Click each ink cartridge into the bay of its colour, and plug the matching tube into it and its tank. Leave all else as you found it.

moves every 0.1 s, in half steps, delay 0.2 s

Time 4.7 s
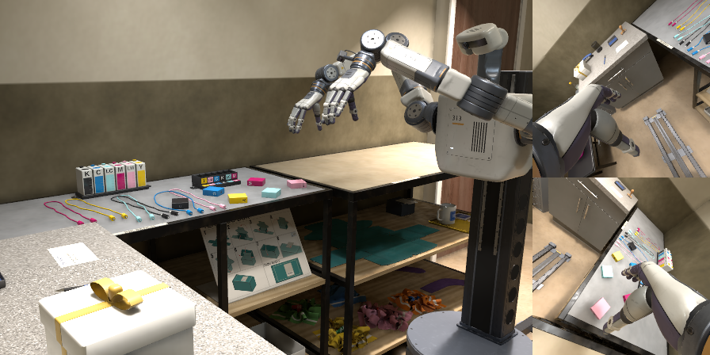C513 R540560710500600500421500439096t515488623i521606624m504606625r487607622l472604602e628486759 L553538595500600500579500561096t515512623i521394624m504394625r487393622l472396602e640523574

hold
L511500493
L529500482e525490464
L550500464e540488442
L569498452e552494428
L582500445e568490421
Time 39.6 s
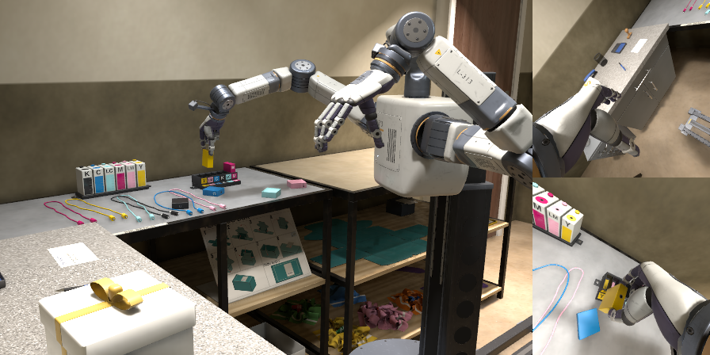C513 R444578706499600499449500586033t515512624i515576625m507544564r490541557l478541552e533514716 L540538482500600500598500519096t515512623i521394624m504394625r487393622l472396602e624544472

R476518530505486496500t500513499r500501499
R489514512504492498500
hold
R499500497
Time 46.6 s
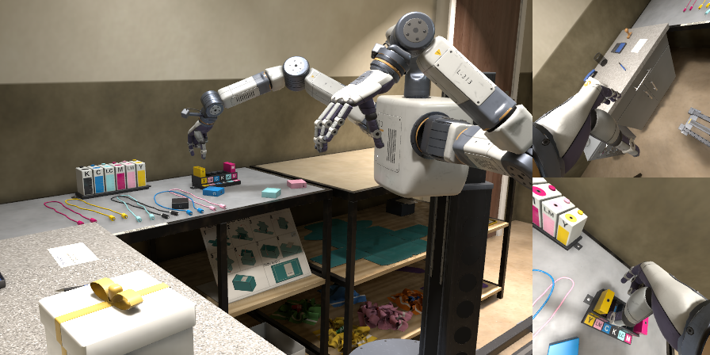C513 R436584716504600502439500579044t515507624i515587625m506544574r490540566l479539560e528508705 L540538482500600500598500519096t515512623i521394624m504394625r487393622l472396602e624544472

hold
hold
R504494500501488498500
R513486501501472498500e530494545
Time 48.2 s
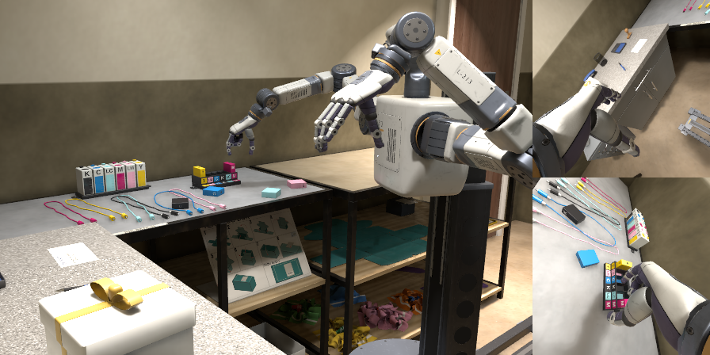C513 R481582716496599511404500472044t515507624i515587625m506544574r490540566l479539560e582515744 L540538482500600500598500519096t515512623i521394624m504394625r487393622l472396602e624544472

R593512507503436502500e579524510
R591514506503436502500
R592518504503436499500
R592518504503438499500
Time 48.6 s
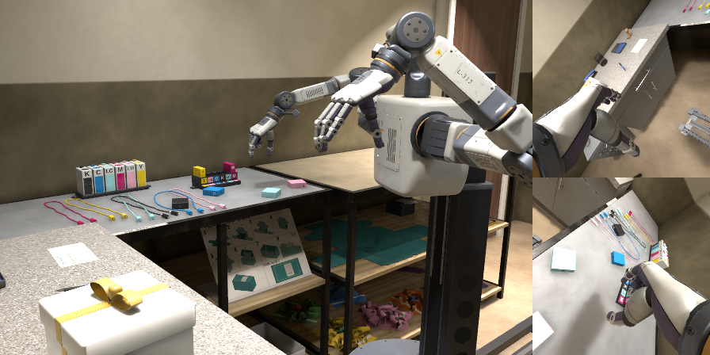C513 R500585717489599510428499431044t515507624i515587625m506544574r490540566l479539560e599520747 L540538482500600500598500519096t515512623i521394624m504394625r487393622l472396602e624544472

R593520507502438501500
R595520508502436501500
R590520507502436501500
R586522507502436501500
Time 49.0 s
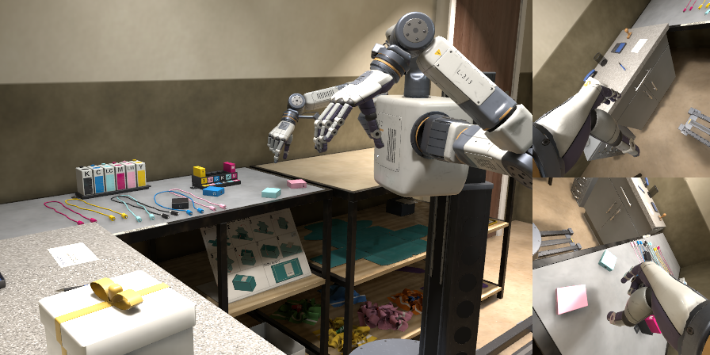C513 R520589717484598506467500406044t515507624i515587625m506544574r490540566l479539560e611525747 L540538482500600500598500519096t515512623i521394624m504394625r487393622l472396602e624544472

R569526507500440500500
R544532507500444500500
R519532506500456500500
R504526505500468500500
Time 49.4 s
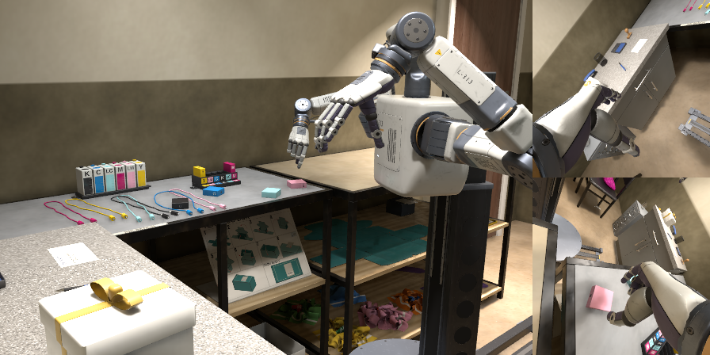C513 R534595717480598498511500401044t515507624i515587625m506544574r490540566l479539560e615529747 L540538482500600500598500519096t515512623i521394624m504394625r487393622l472396602e624544472

R501516503500482500500
hold
hold
hold
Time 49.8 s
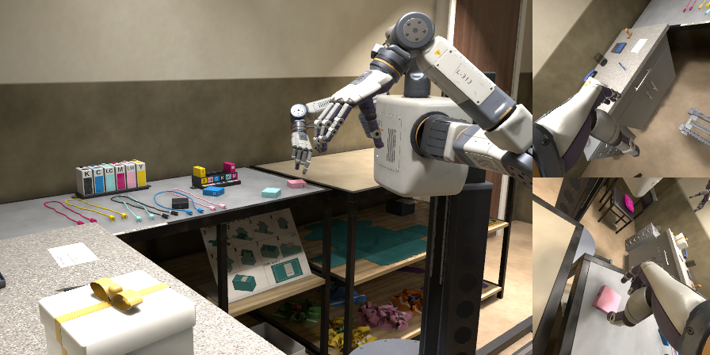C513 R535599718481598494527500404044t515507624i515587625m506544574r490540566l479539560e611530748 L540538482500600500598500519096t515512623i521394624m504394625r487393622l472396602e624544472

R500502500
R502510501
R506520501
R508532502
R508540502
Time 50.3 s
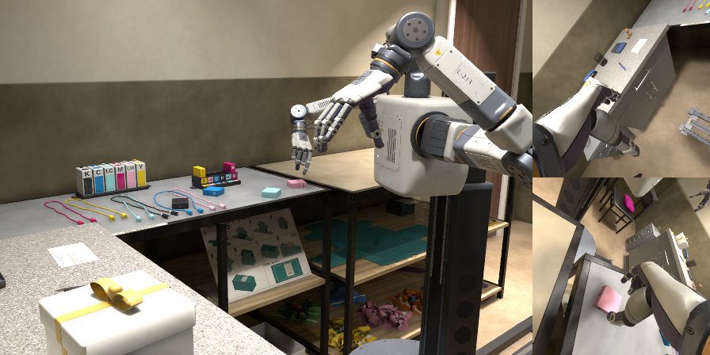C513 R535601718481598495526500404044t515507624i515587625m506544574r490540566l479539560e611530748 L540538482500600500598500519096t515512623i521394624m504394625r487393622l472396602e624544472

R503542502
R499538502
R497528501
R498520499
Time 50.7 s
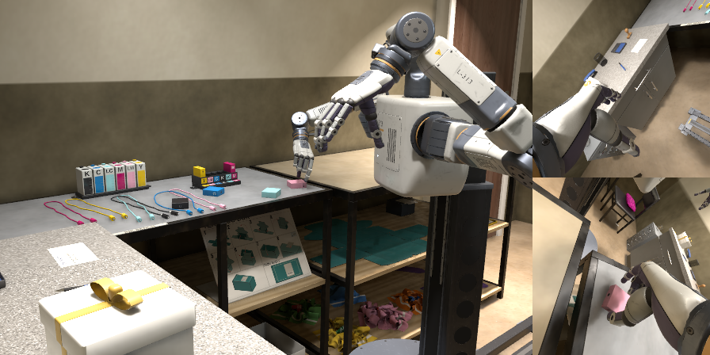C513 R536609718481598494526500404044t515507624i515587625m506544574r490540566l479539560e609531749 L540538482500600500598500519096t515512623i521394624m504394625r487393622l472396602e624544472

hold
R500504500
hold
hold
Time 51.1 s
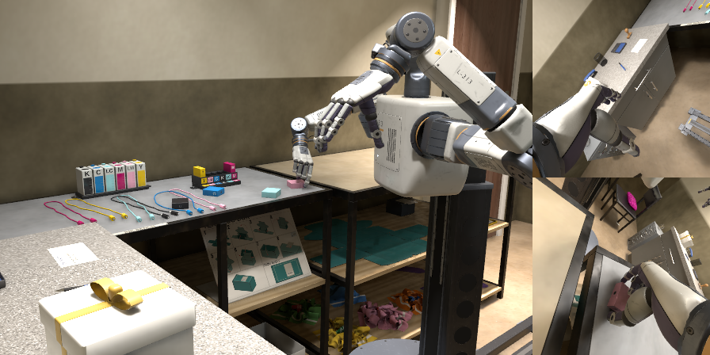C513 R536613718481598495526500404044t515507624i515587625m506544574r490540566l479539560e608532749 L540538482500600500598500519096t515512623i521394624m504394625r487393622l472396602e624544472

Rt500505500i500493500
hold
Ri500494500
Rt500504500i500495500
Ri500495500
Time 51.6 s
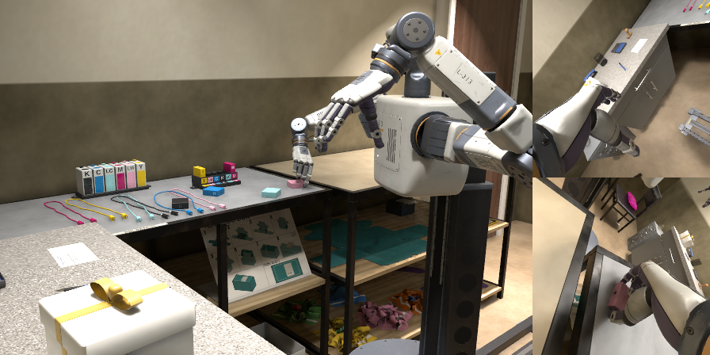C513 R536613718481598495526500404036t515511624i515581625m506544574r490540566l479539560e608532749 L540538482500600500598500519096t515512623i521394624m504394625r487393622l472396602e624544472

Rt500503500
Rt500501500i500499500
Rm500500499r500500499l500500499
R500498500m500500498r500500498l500500498
R498490499t501502500i501498500
R494480499
R486470497t500502500i500498500
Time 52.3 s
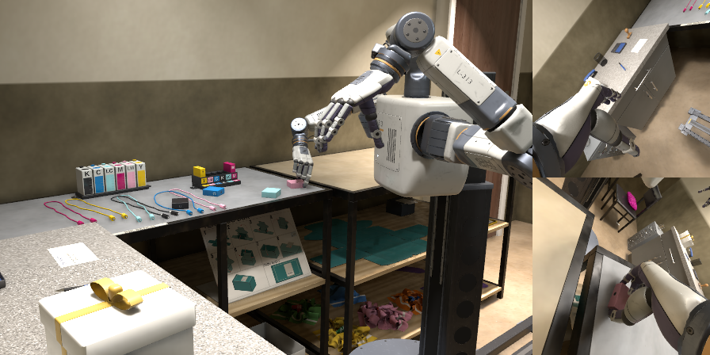C513 R536612718481598495526500404035t515512624i515579625m507544573r490540565l478539558e608532749 L540538482500600500598500519096t515512623i521394624m504394625r487393622l472396602e624544472

R478466494m500500499
R473468491
R470470492
R473472494
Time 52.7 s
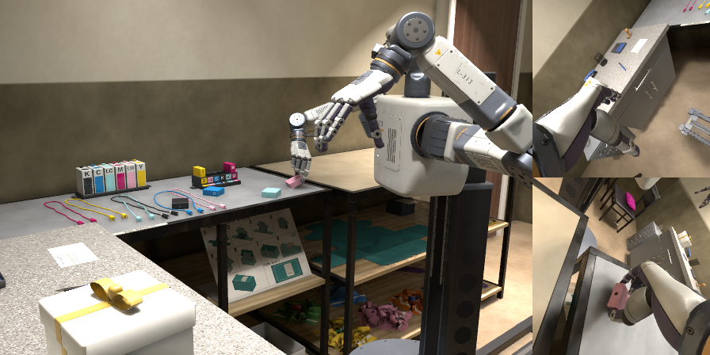C513 R532606717481598495526500404035t515512624i515579625m507544572r490540564l478539558e607532749 L540538482500600500598500519096t515512623i521394624m504394625r487393622l472396602e624544472

R480474495
R490478497
R498486499
R500494500
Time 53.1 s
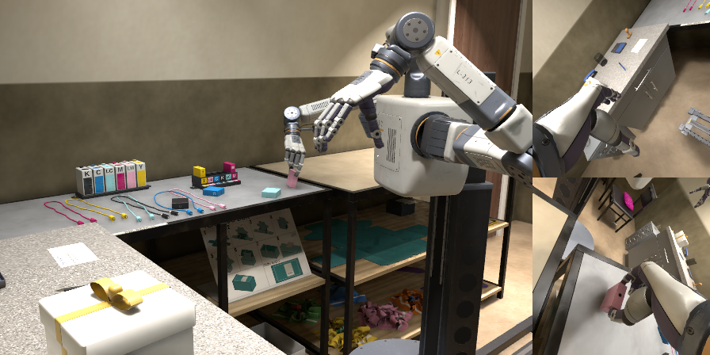C513 R527600716481598495526500404035t515512624i515579625m507544572r490540564l478539558e604533750 L540538482500600500598500519096t515512623i521394624m504394625r487393622l472396602e624544472

R500498500
hold
hold
R497476501501512498500t500506500i501494500r500500499
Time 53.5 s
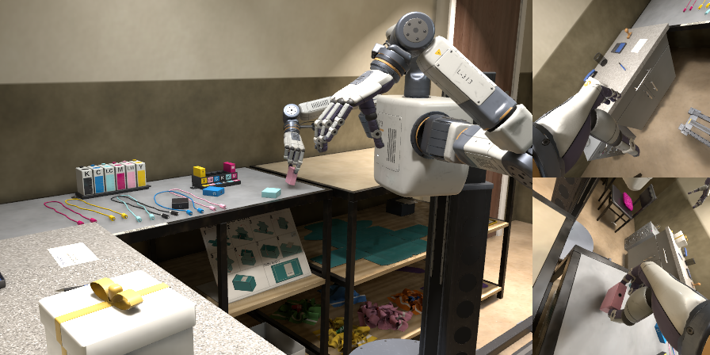C513 R527599716481598495526500404035t515512624i515579625m507544572r490540564l478539558e604533750 L540538482500600500598500519096t515512623i521394624m504394625r487393622l472396602e624544472

R488456500501526498500t500511499i501490499m500500497r500500497l501501498
R468452500502542497500t500512499i501488499
R447460500500554496500t500513498i501488498m500500497r500500497l501501498
R430470502498560495500i501487498m500500497r500500497l500500498
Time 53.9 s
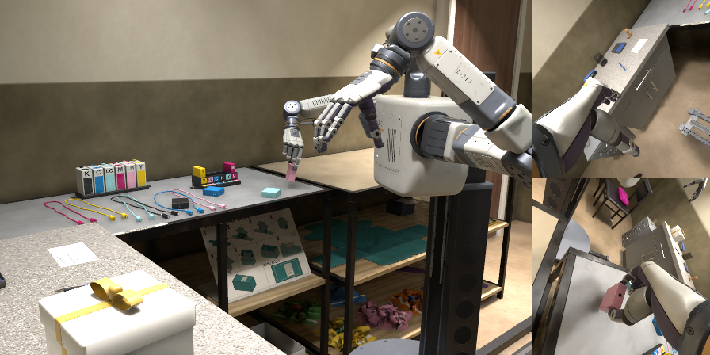C513 R525593716481598498514500401033t515513624i515578625m507544570r490540562l479540557e606532749 L540538482500600500598500519096t515512623i521394624m504394625r487393622l472396602e624544472

R422476504498562495500m500500497l500500498
R420476503498564495500m500500497r500500497l500500498
R422478504498564495500
R422478504498564496500t501513499m500500497r500501498l500501498
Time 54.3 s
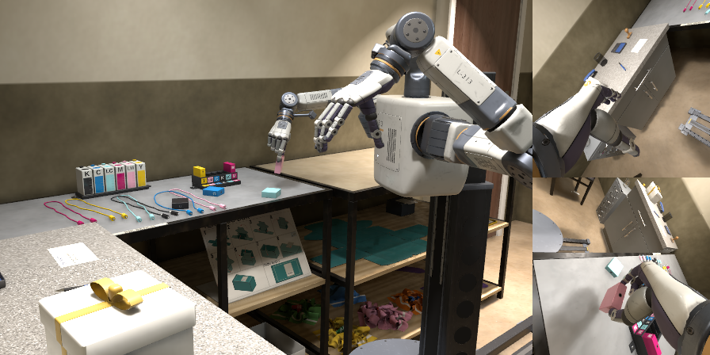C513 R510586717487599504469500405032t514513624i515577625m507544566r490540559l479540554e600532750 L540538482500600500598500519096t515512623i521394624m504394625r487393622l472396602e624544472

R422480504498564496500
R421482506497564498500
R419484505497566498500m500501499r499501499l500501499
R422486504495564497500
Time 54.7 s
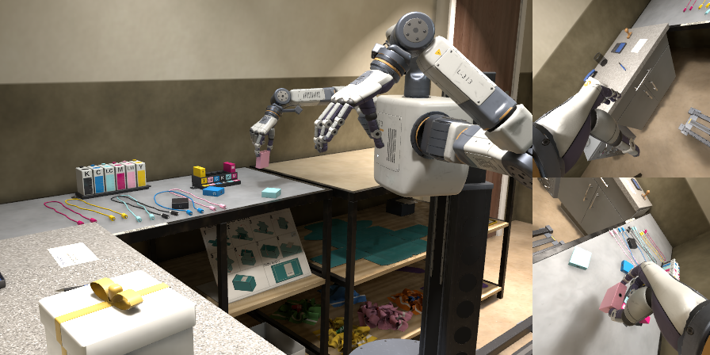C513 R494582718494600507429501429032t515513624i515577625m507544563r491541557l478541552e590533750 L540538482500600500598500519096t515512623i521394624m504394625r487393622l472396602e624544472

R421488506495564497500
R421490506496564500500r500502499l500500499
R423492507496564500500
R423494507496566500500
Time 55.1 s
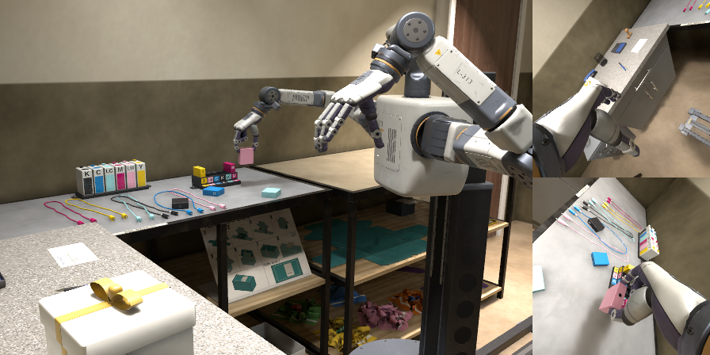C513 R477579718499600505405500470033t515513624i515577625m507545563r490542556l478542551e575544750 L540538482500600500598500519096t515512623i521394624m504394625r487393622l472396602e624544472

R421496506496566500500
R422496504497564501500
R422496504497564501500
R426496504496564502500
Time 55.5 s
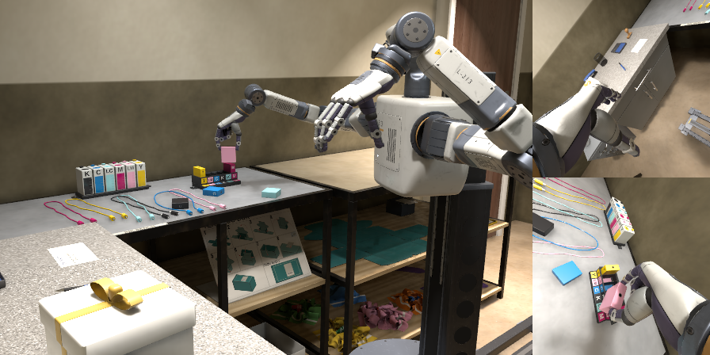C513 R461578720500600500401500517033t515513624i515577625m507545563r490543556l478542551e555560741 L540538482500600500598500519096t515512623i521394624m504394625r487393622l472396602e624544472

R434500504496564502500
R450506504499558502500
R469514501499552502500
R486514501501540503500
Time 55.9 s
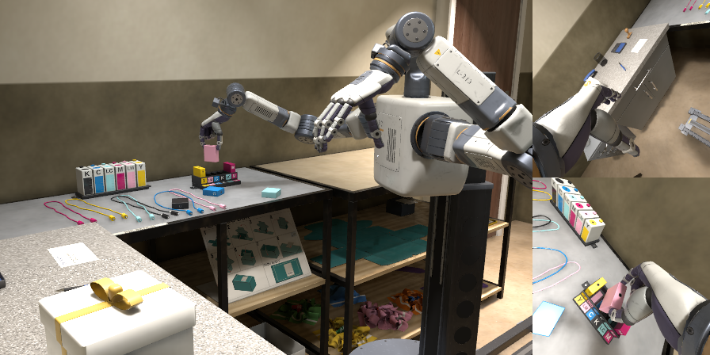C513 R445578720498600496420501560033t515513624i515577625m507545563r490543556l478542551e538564729 L540538482500600500598500519096t515512623i521394624m504394625r487393622l472396602e624544472

R496512500501526503500
R502508501500514500500
hold
R500500500
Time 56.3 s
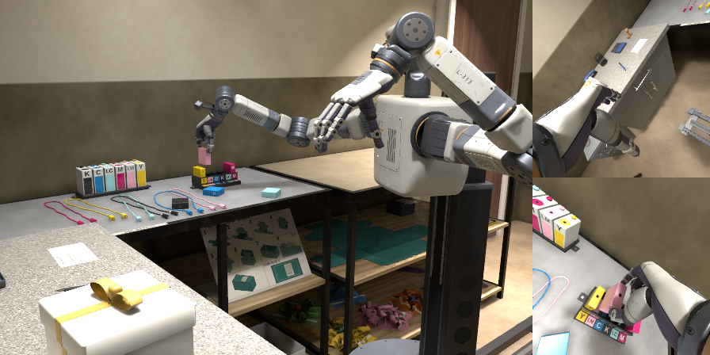C513 R442580721495600496438500578033t515513624i515577625m507545563r490543556l478542551e534565725 L540538482500600500598500519096t515512623i521394624m504394625r487393622l472396602e624544472

hold
R500500500
R500508500503500499500
R500520500
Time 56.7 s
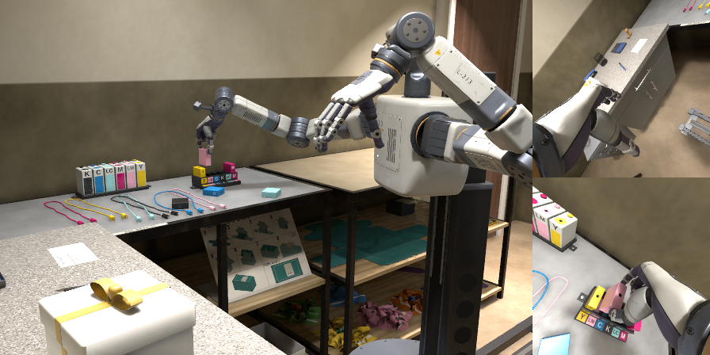C513 R442581721496600496439501579033t515513624i515577625m507545563r490543556l478542551e534565724 L540538482500600500598500519096t515512623i521394624m504394625r487393622l472396602e624544472

R500532500504500498500
R502538501
R500540500501502498500
R500536500
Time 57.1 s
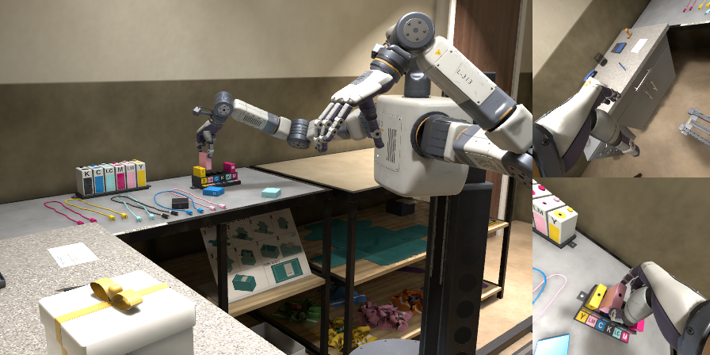C513 R443587721497600498439499579033t515513624i515577625m507545563r490543556l478542551e535567725 L540538482500600500598500519096t515512623i521394624m504394625r487393622l472396602e624544472

R500530500
R500520500
R502508501
R502504501
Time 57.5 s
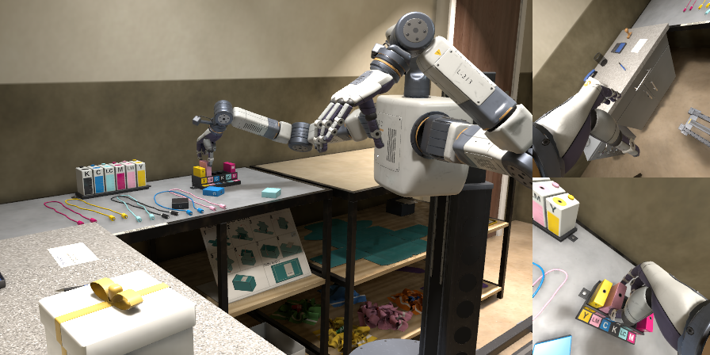C513 R443593721497600498439500580033t515513624i515577625m507545563r490543556l478542551e536570725 L540538482500600500598500519096t515512623i521394624m504394625r487393622l472396602e624544472

hold
hold
Rt502524496i502478495m500500502r500499501l501500501
R498504499t504538490i505464489
R498510499t505545486i506458484m500500501
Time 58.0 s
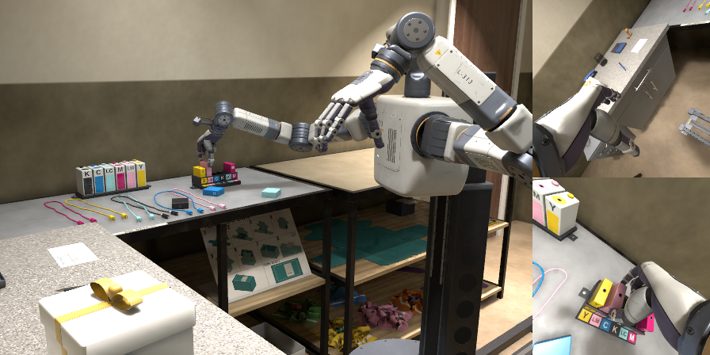C513 R443593721497600498439500580033t515513624i515577625m507545563r490543556l478542551e536570725 L540538482500600500598500519096t515512623i521394624m504394625r487393622l472396602e624544472

R499516502t505545485m500500499
R499524502t505545485i505458483r500501499
R497528501
R497530501i505457483l500500499
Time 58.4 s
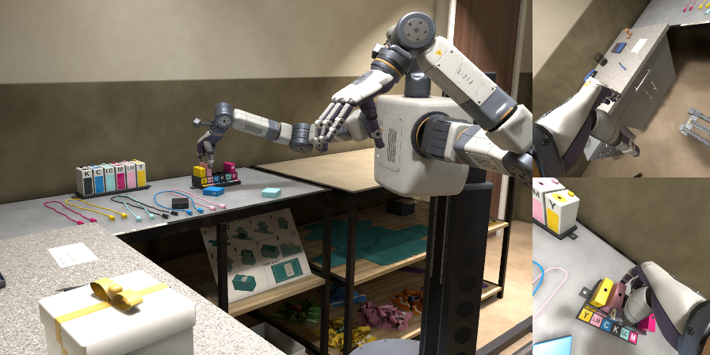C513 R443595721497600498440500580031t515515624i516576625m507545563r490543557l478542552e536571725 L540538482500600500598500519096t515512623i521394624m504394625r487393622l472396602e624544472

R499536502
R499538502
R498532503
R499528502
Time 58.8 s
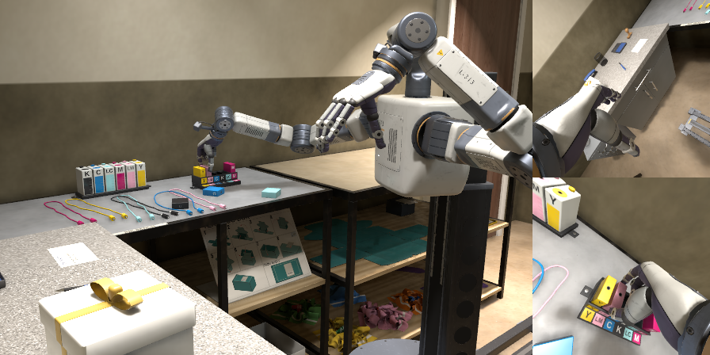C513 R443598721497600498440499580031t515515624i516577625m507545563r490543556l478542551e537572725 L540538482500600500598500519096t515512623i521394624m504394625r487393622l472396602e624544472

hold
R496528502
hold
R496526502
R496516502
R496506502
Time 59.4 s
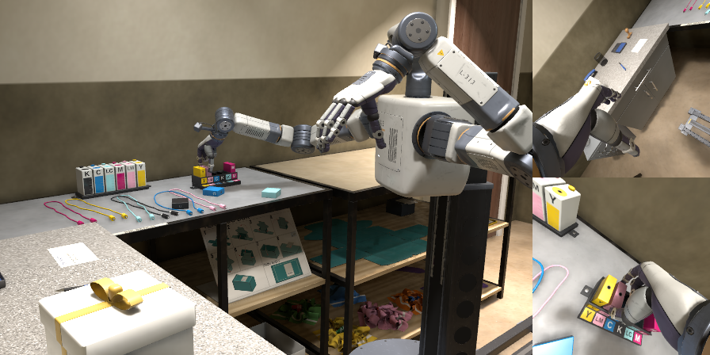C513 R443598721496600498440499580031t515515624i516577625m507545563r490543556l478542551e537572725 L541538481500600500598500519096t515512623i521394624m504394625r487393622l472396602e624544472

R496498502
R497492501
hold
R499492502
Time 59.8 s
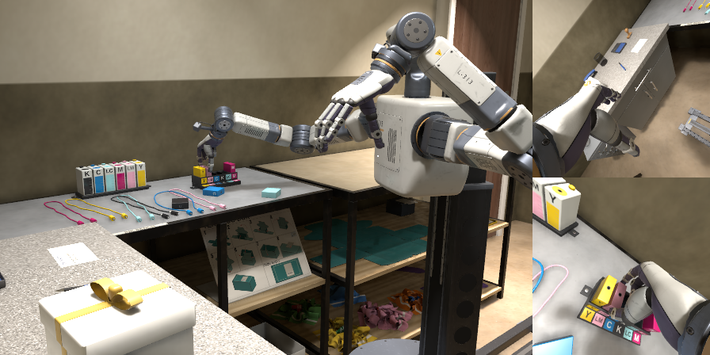C513 R443598721498600498440500580031t515515624i516577625m507545563r490543556l478542551e536572725 L540538482500600500598500519096t515512623i521394624m504394625r487393622l472396602e624544472

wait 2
R500500500500500500500
hold
R500498500
hold
Rt503538488i504462487
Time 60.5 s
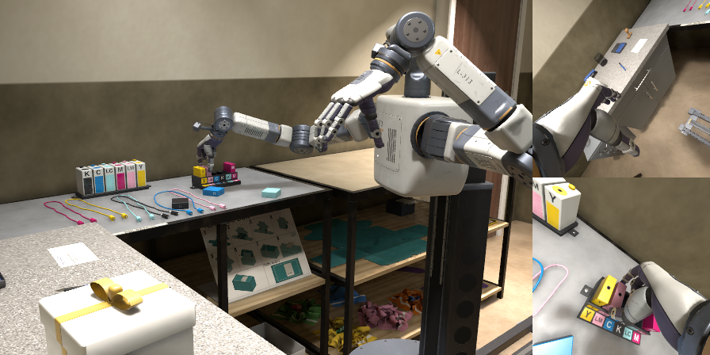C513 R443598721498600499440500580031t515515624i516577625m507545563r490543556l478542551e536572725 L540538482500600500598500519096t515512623i521394624m504394625r487393622l472396602e624544472

Rt501517497i501483497
R499496502t500499500i500501500
R499494502499500502500t500497500i500503500
Rt500496500i500505500
Rt500490499i500512500m500499504r500498504l500499503
Ri500508500m500498507
Rt500496500i500504500m500498508r500498507l501498506
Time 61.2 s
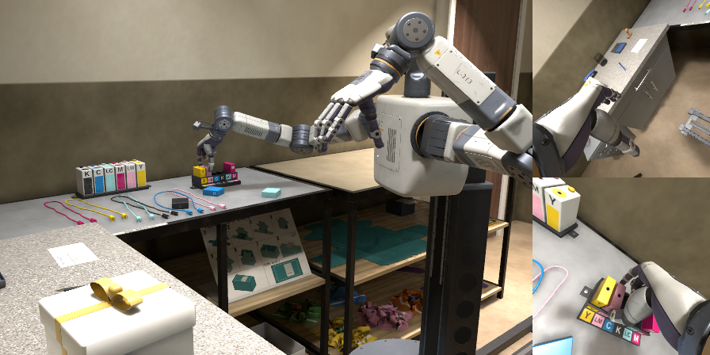C513 R443597721497600498440500580038t515510624i516581625m507545563r490543556l478542551e536572725 L540538482500600500598500519096t515512623i521394624m504394625r487393622l472396602e624544472

Rt500501500m500500506r500500504l500499503
Rt500503501m500501504r500500504
Rt500503500m500501503l500500502
R498482495501494498500i499500500r500500502
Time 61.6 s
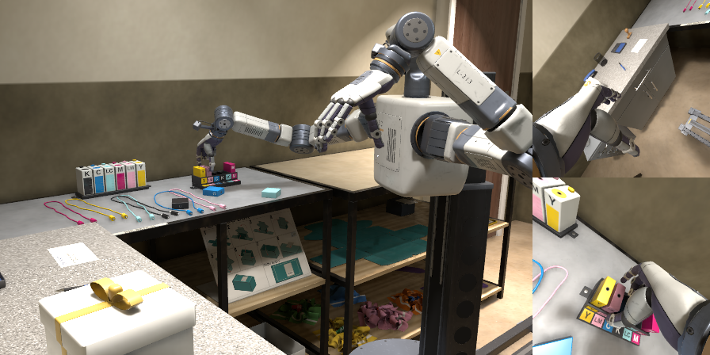C513 R443597721497600498440500580046t515504624i516587625m507543572r490541562l478540556e536572725 L540538482500600500598500519096t515512623i521394624m504394625r487393622l472396602e624544472

R497458489501488498500t500501500r500500502
R491452456504478498500l500500502
R487462414506466494500r500499501
R481478388507460492500r500499501
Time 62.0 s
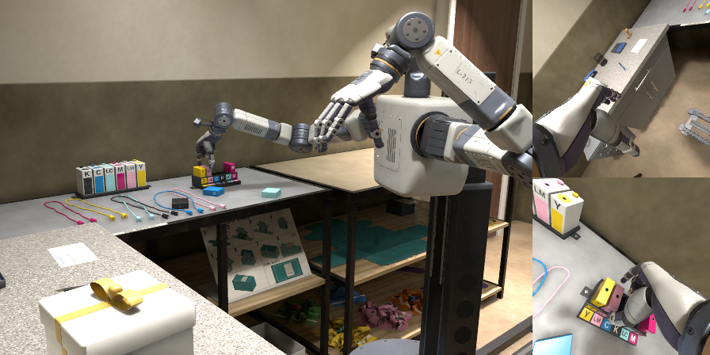C513 R442592719498600499435500576044t515507624i515587625m507544574r490541565l478540558e534570724 L540538482500600500598500519096t515512623i521394624m504394625r487393622l472396602e624544472

R478488377507456495500l501500501
R477496374507456495500
R480500374507456495500e464498450
R480506374507456495500e465496448
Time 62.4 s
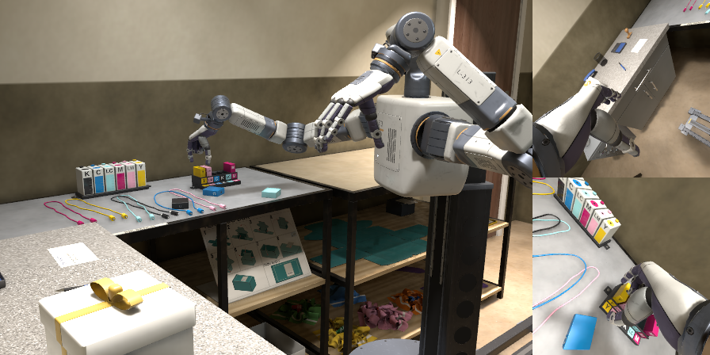C513 R439587695502600504415500553044t515507624i515587625m507544574r490540566l479539559e527570714 L540538482500600500598500519096t515512623i521394624m504394625r487393622l472396602e624544472

R479510375508458498500
R480516378508458498500
R480520378508458498500
R482526386507458499500
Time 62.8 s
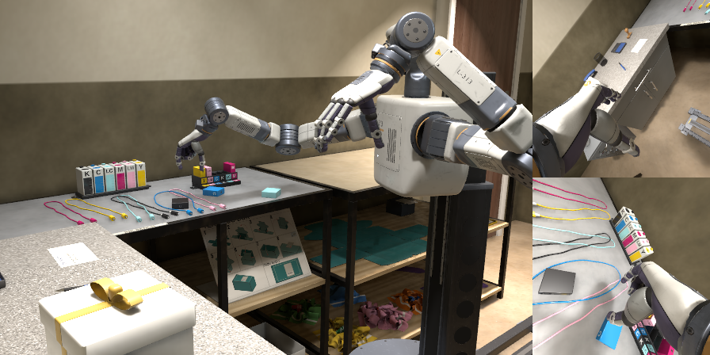C513 R434589668503599512403500523044t515507624i515587625m507544574r490540566l479539560e519570701 L540538482500600500598500519096t515512623i521394624m504394625r487393622l472396602e624544472

R484530403508460502500
R489536439506466501500
R494540474504474500500
R498530496502486501500
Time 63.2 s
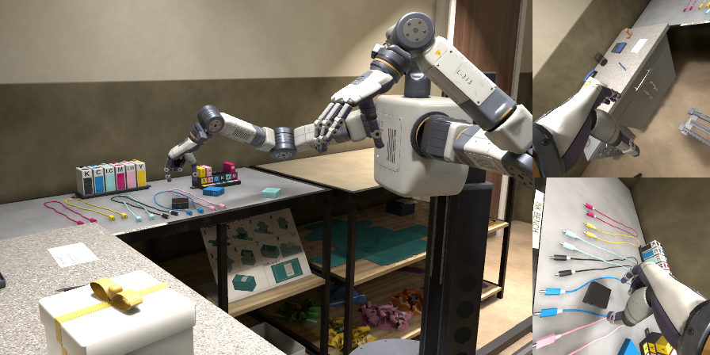C513 R431594646498598518400500493044t515507624i515587625m507544574r490540566l479539560e516572691 L540538482500600500598500519096t515512623i521394624m504394625r487393622l472396602e624544472

hold
hold
R500498500500500500500
hold
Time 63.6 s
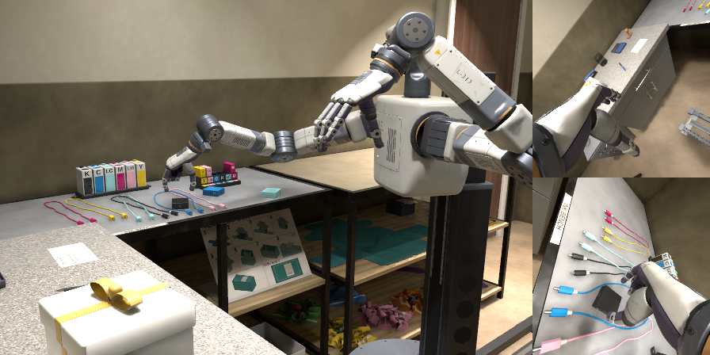C513 R430599644497598520401500484044t515507624i515587625m507544574r490540566l479539560e516574691 L540538482500600500598500519096t515512623i521394624m504394625r487393622l472396602e624544472

R500500500
R501508498
R501518494
R502530492
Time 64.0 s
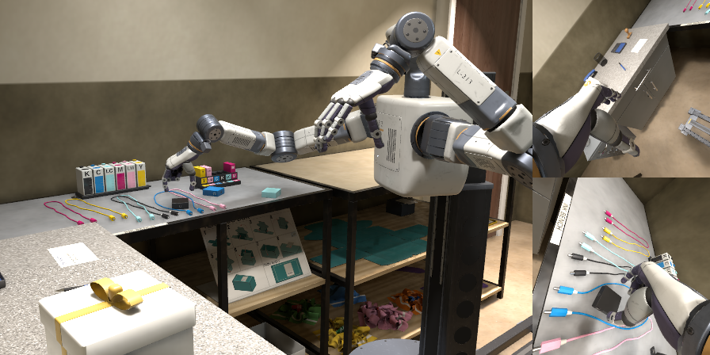C513 R430600644497598520401500484044t515507624i515587625m507544574r490540566l479539560e516574691 L540538482500600500598500519096t515512623i521394624m504394625r487393622l472396602e624544472

R502540492e504512500
R502544497
R499540502
R498532503
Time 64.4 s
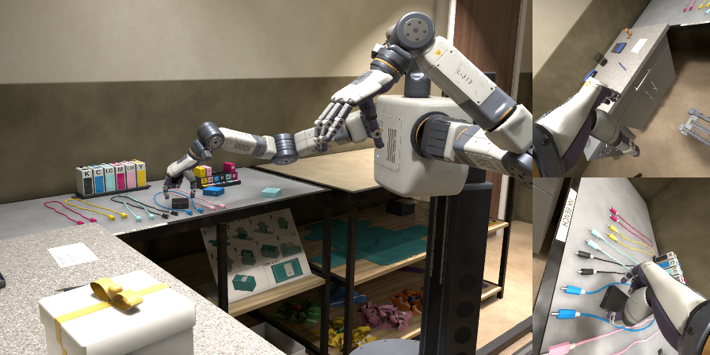C513 R430607643497598520401500484044t515507624i515587625m507544574r490540566l479539560e517576691 L540538482500600500598500519096t515512623i521394624m504394625r487393622l472396602e624544472

R499522502
R501512503
hold
hold
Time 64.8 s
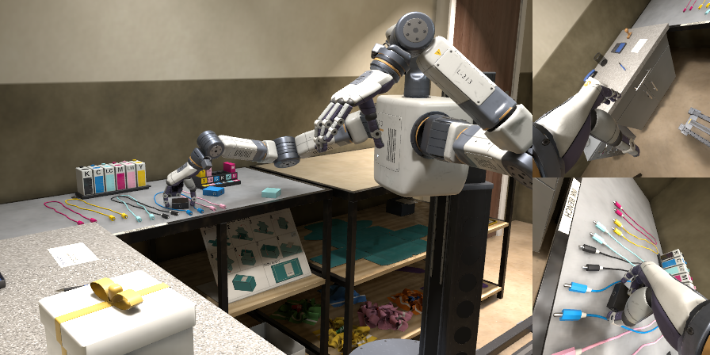C513 R430613643497598520401500484044t515507624i515587625m507544574r490540566l479539560e518579691 L540538482500600500598500519096t515512623i521394624m504394625r487393622l472396602e624544472

Rt500503500i501496500
Rt500505500i500495500
hold
Rt500504500i500495500
Rt500504500i500495500
